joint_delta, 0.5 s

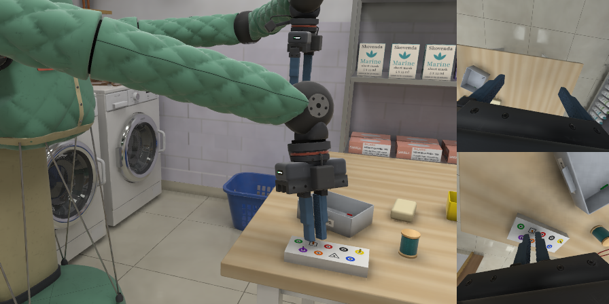R joints 97 33 -113 72 -94 72 -93, 1001 -283 841, 18 -18 -97, 71 71 0, 11. L joints 96 34 -85 90 95 -98 56, 853 125 1046, 0 0 -100, 0 100 0, 110. Torso joints 585. Camera 1122 -904 1157, -40 87 -28, 91 42 1

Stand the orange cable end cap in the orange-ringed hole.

R495499499498498496501495
